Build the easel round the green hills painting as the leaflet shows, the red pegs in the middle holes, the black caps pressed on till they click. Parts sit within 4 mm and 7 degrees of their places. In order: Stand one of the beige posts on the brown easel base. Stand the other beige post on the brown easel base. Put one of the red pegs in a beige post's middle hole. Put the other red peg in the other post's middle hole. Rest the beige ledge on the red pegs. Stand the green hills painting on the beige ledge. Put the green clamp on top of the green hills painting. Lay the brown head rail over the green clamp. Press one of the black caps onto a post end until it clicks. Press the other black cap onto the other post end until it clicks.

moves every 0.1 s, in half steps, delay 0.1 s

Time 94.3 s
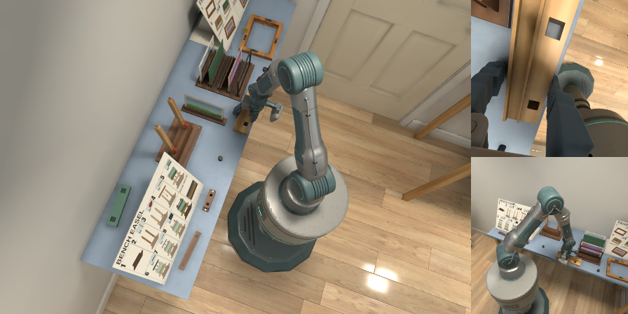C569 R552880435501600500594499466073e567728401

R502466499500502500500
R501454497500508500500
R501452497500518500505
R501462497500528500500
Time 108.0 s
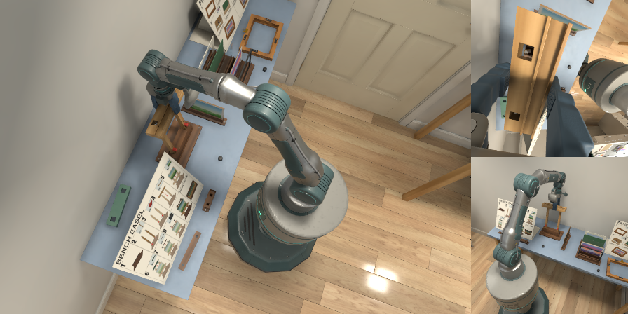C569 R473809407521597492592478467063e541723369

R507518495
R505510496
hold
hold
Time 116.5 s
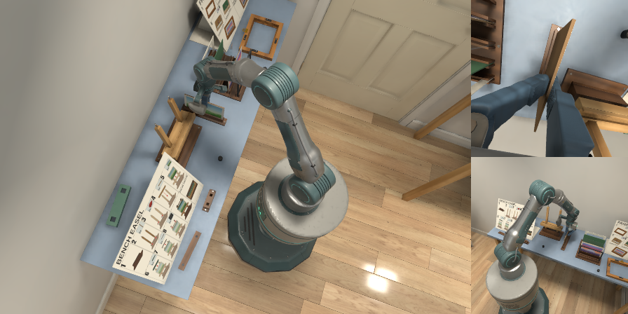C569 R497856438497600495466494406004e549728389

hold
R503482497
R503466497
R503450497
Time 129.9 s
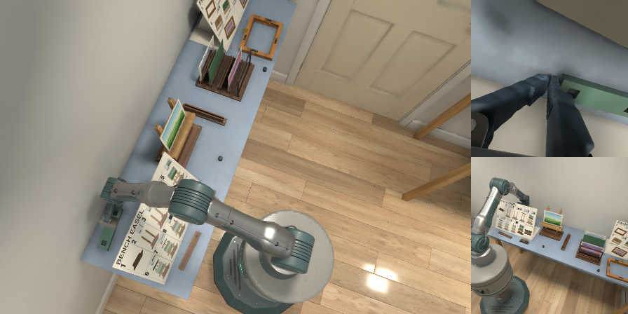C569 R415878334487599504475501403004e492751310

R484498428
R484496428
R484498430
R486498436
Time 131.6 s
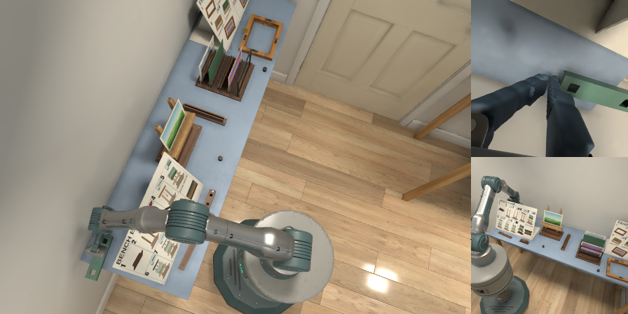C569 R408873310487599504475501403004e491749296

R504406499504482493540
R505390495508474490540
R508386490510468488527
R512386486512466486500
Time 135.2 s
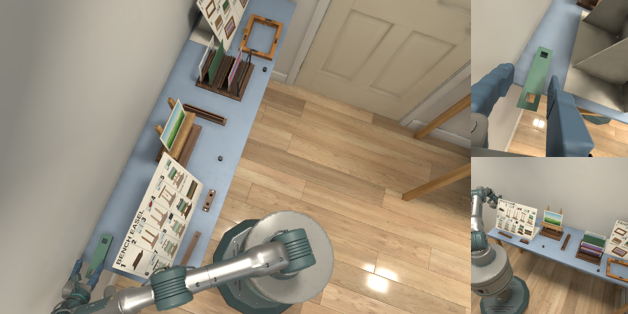C569 R406864275518571569597500475060e479781255

R504546522
R507536519
R506528515
R503518510
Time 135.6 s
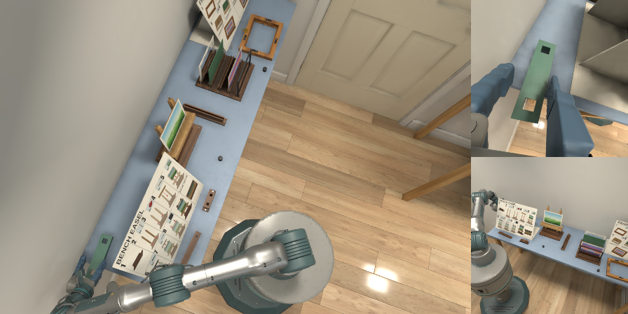C569 R406874279519570569596500474060e477787257

R500510508498500501487
R499504504
R499500504
hold
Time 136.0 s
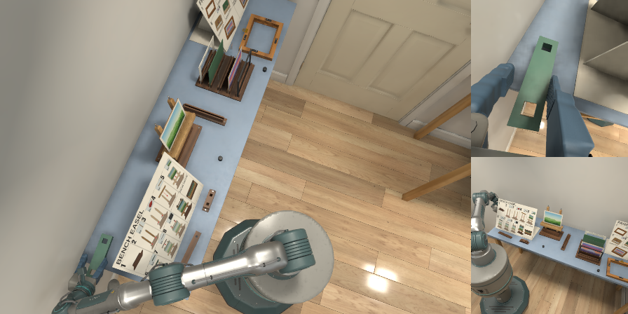C569 R406877280519571568596500474057e477788258

hold
hold
R502498501500500500485
hold
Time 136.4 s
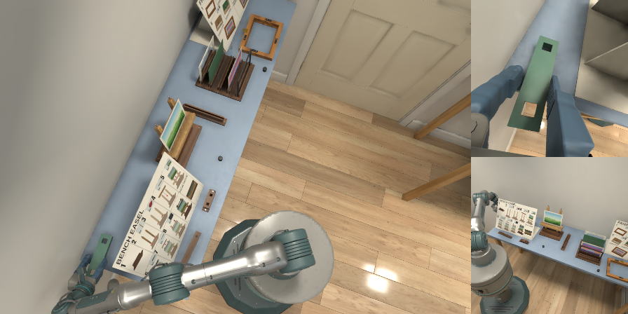C569 R406877281519571568596500474043e477789258

hold
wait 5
R505498503
hold
hold
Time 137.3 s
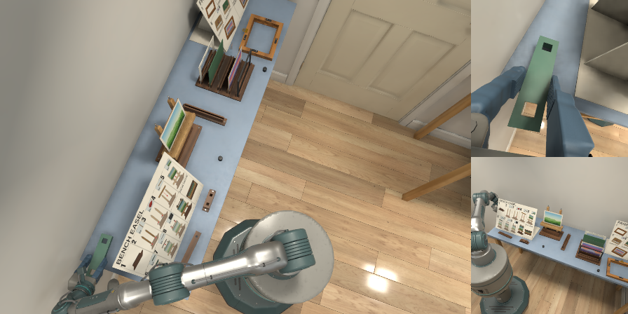C569 R406877281519571568596500474042e477789258

hold
R502480501
R502460499
R502432491502500501500
R504416484
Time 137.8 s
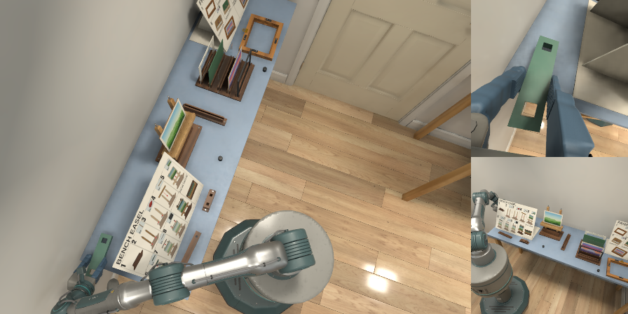C569 R406874281519571568596499474042e477786258

R508398475502500501500
R511388472502500501500
R515382471504500501500
R518382474
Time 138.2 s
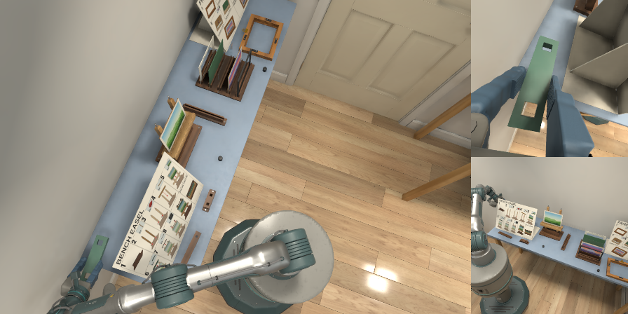C569 R407856276518570569597501474042e481775256

R522384475
R525384478502500499500
R530384481
R532384482502500501500
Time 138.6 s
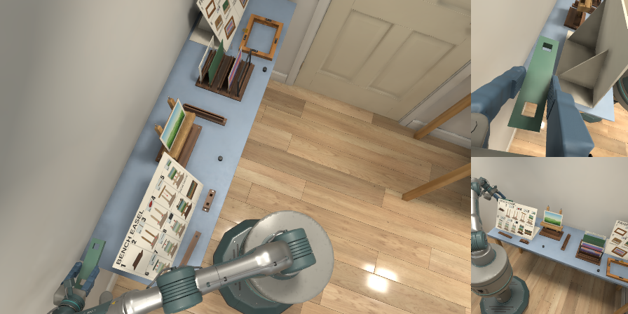C569 R411830270517569570597502474042e488759254

R537384485
R541386490504500499500
R544386495
R548388499502502499500
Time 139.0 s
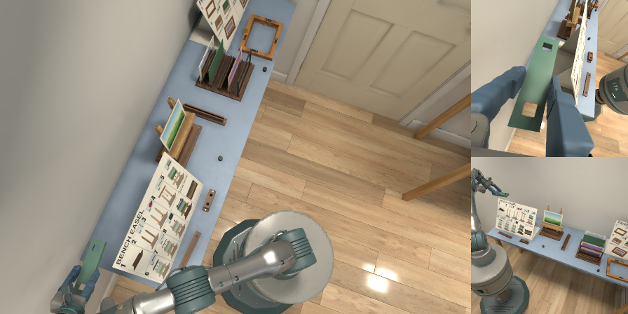C569 R417810267517568571597502475042e495749254

R553388504
R555392511
R558394520501502498500
R561398530
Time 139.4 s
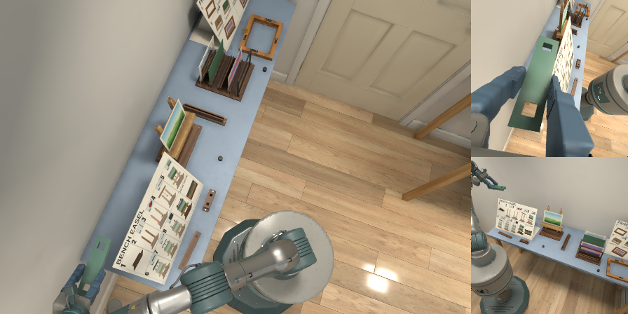C569 R428785268517568572597503474042e507734257

R563406544501504498500
R563414559501504496500
R556432577501504496500
R553448593501504496500
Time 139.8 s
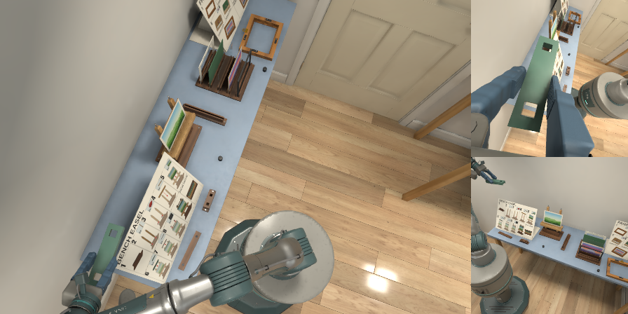C569 R439769275519567572596501473042e516725262

R545470606501504496500
R539486612498504494500
R532504616500504494500
R528516615500504494500
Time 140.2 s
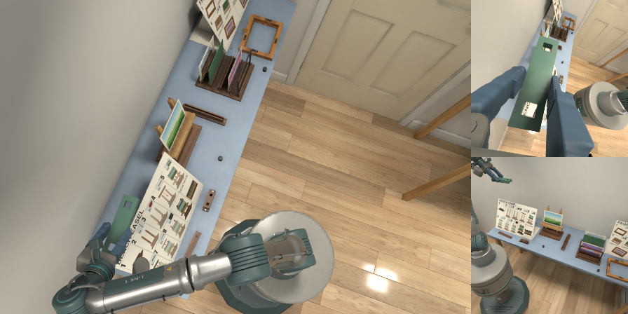C569 R448762295524567571596498470042e525717271

R527526613500502494500
R528530611498502494500
R528536610499502496500
R529540608497502497500
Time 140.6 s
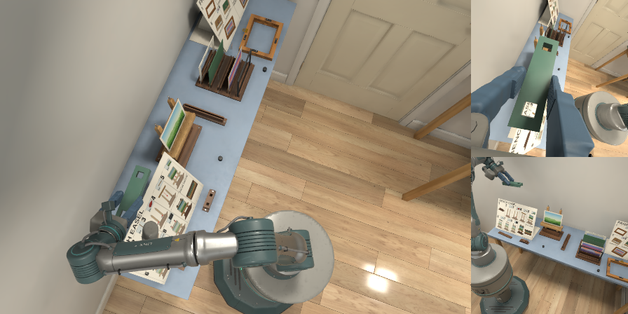C569 R453767318528566570595493468042e529714280

R530542606497500495500
R531544604497500495500
R533546603497500495500
R536546601497502495500
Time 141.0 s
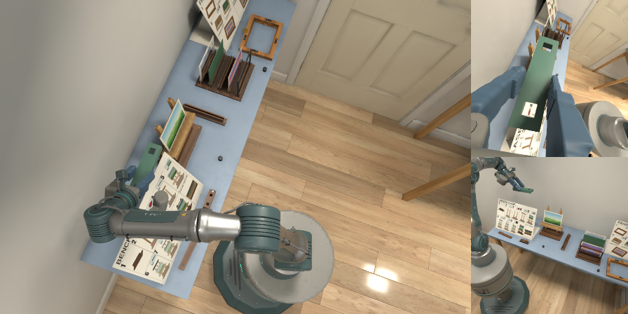C569 R459776339532567567594488467042e532713287

R537546601495502495500
R538546603495500495500
R537542603495500497500
R538538603495500497500
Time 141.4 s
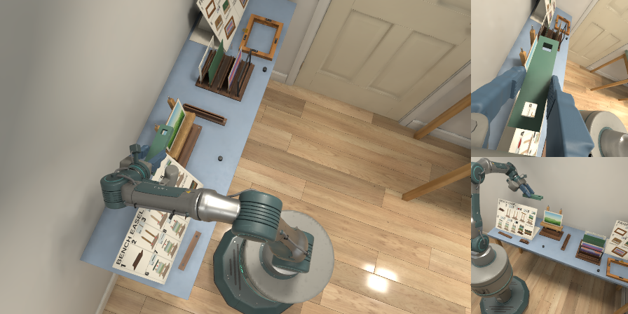C569 R466785360535568565593483467042e532714295

R535534606495500497500
R529530609495500497500
R520526610497502496500
R507522604
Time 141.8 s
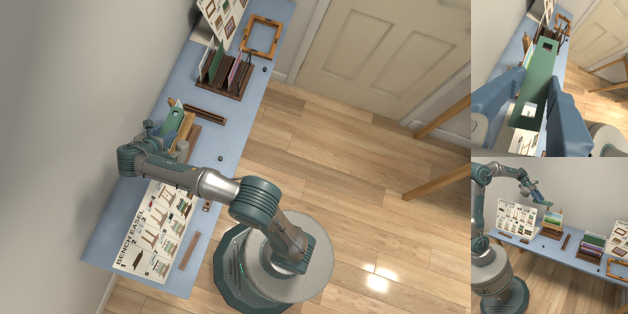C569 R473793381538569561592479467042e530716304

R490522584
R478518558502498500500
R480510529
hold
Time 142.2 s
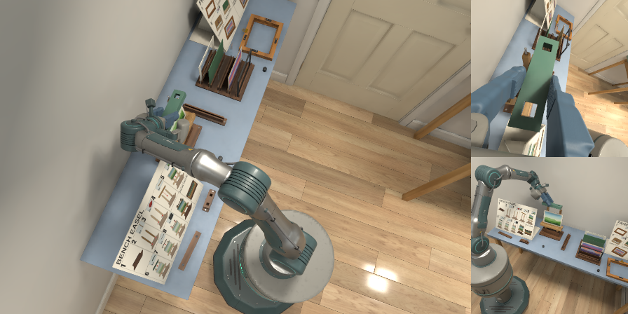C569 R472798399539569560591477466042e524722313

hold
hold
R502498498
hold
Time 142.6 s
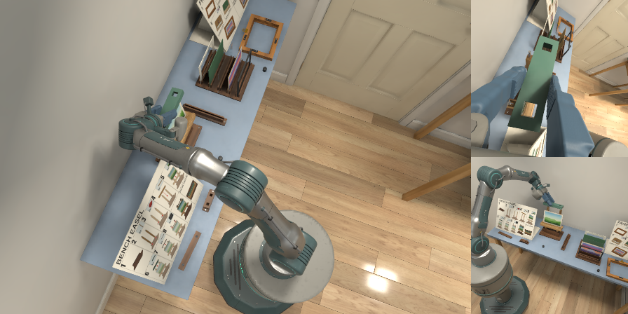C569 R471798400539569561592478467042e523723314

R499498496
hold
hold
hold
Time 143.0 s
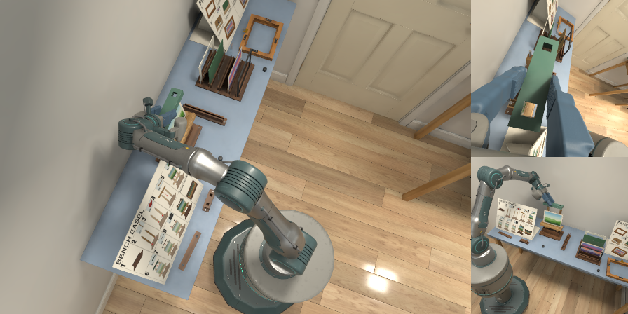C569 R471799400539569561592478467042e523723314

R490500503
R477504511
R468510514
R468512516500500500500
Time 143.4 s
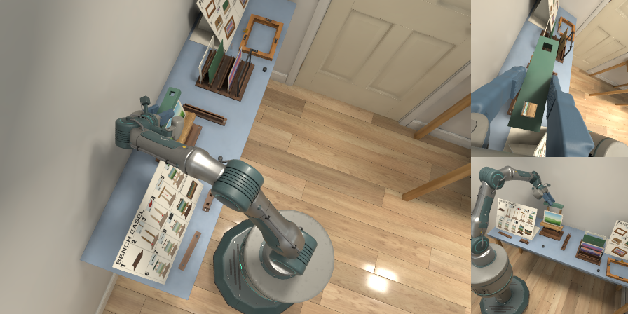C569 R468799402539569561592478467042e521725315

R479514511
R491518505
R502520500
R506522497
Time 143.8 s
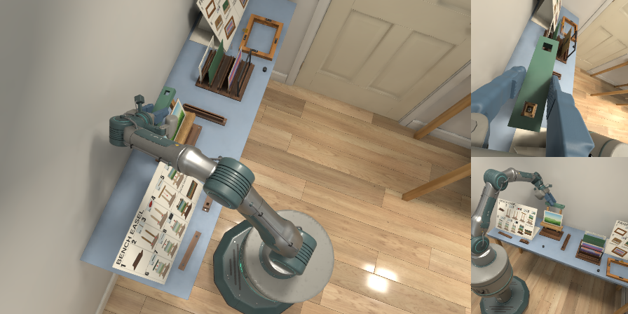C569 R463803404539569561592477467042e516729318

R507522495
R507522495
R507522495
R508522497
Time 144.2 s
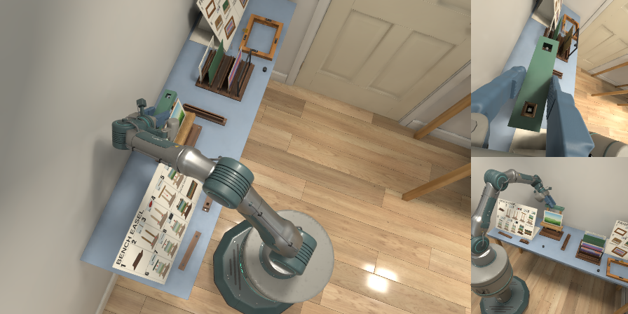C569 R464809403539569561592478467042e516730318

R508522497
R507522495
R507522495
R507520495
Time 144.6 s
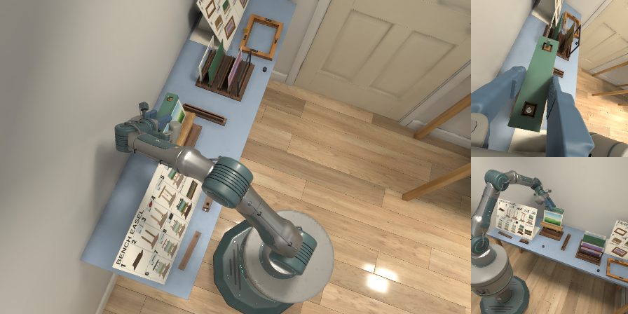C569 R466814403539569561592478467042e515730318

R508518497498500500500
R506516497
R504508498
hold
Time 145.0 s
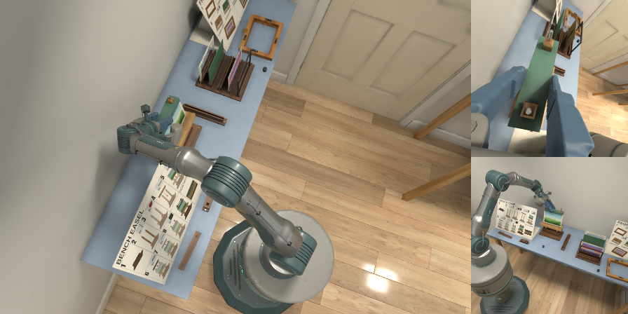C569 R466818403539570560592477467042e515731319

hold
hold
R504498498500500500513
hold
hold
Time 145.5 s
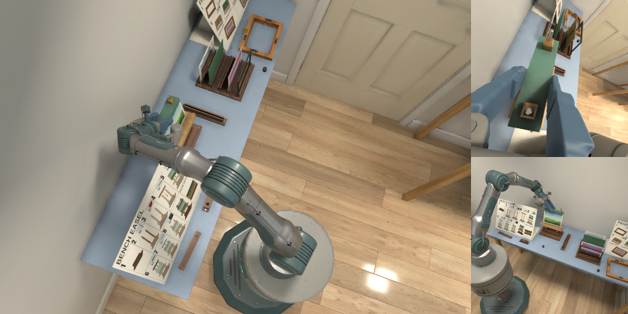C569 R466818403539570560592477467048e515731319

hold
hold
R504496498
R501490492
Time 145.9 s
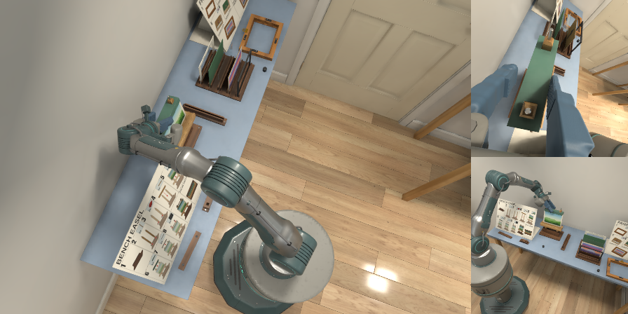C569 R467818403539570560592477467055e515731319

R496480484
R487470473
R479464464
R469464449500500500475
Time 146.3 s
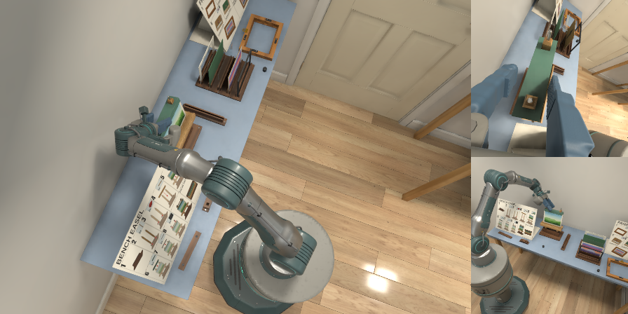C569 R464813398539570560592477467055e515730316

R457470429
R452478409498500502500
R453482397495500505500
R466484391491500505500
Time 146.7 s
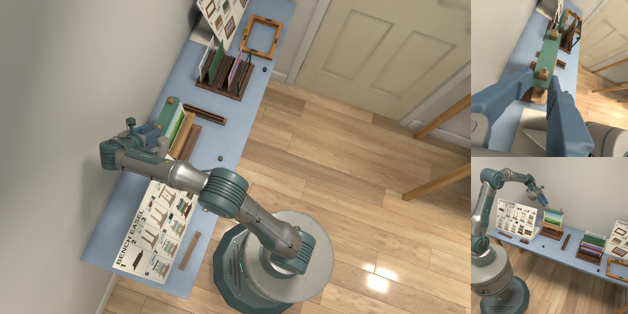C569 R456809385538570560592478467030e513729311

R479486388489500506500
R498486385485500508500
R516484385481500511500
R533482388477500512500
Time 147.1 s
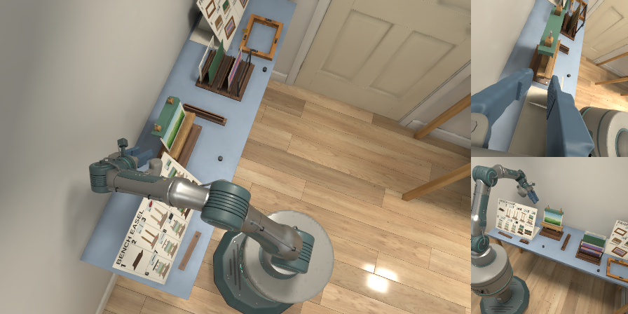C569 R452807362535577554593480469030e514725302

R547484391476502514500
R557492393474502515500
R560500395475500517500
R557510395474500515500
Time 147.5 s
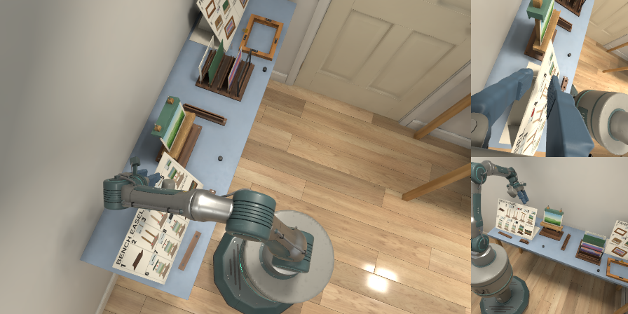C569 R461805341527587542595484472030e528715294

R554520395477502515500
R547532394479502515500
R540542395481502515500
R531550396482502512500
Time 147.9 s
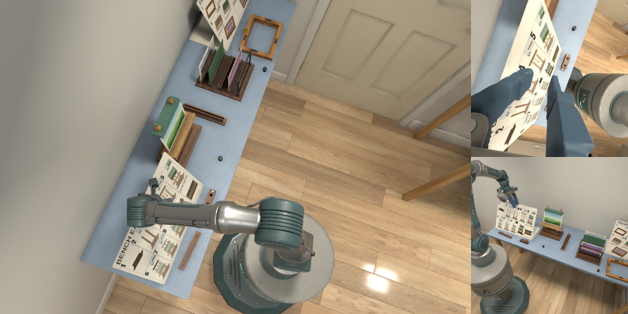C569 R471810320517594529596491474030e543709288

R525556397484504510500
R520560400488504509500
R518562402490502509500
R515566403491502506500
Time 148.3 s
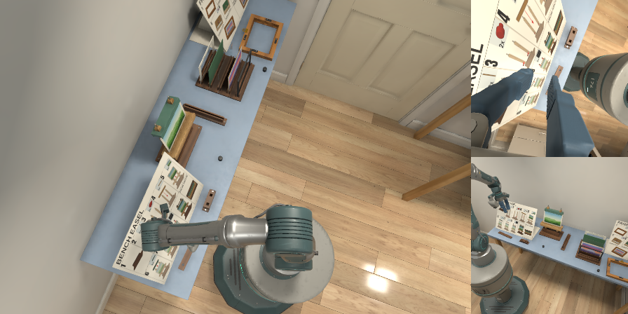C569 R475821300511597521596495473030e548707285

R514568405491502505500
R512570408493502504500
R514572409
R514570411496502501500
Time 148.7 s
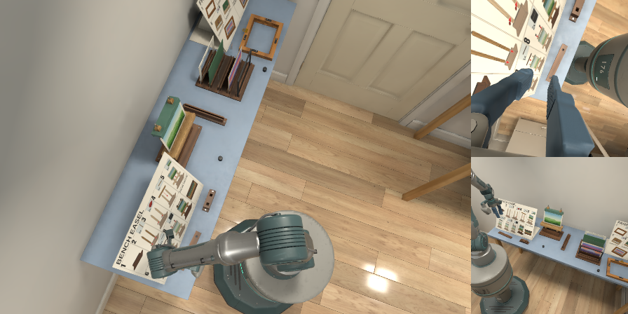C569 R478837279508598517596498472030e542709278

R515568416
R514552440
R510526470
R504506493
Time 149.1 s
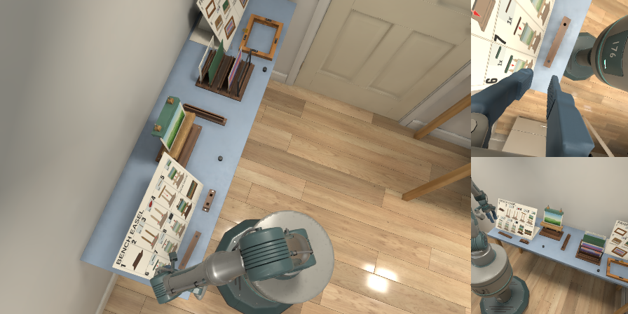C569 R480847267508598517596497471030e536712273

hold
hold
hold
hold
R501498504
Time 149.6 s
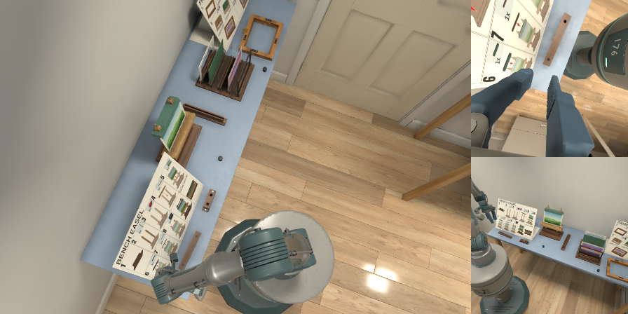C569 R480847266508598516596497471030e535712273

hold
hold
hold
hold
B497494500
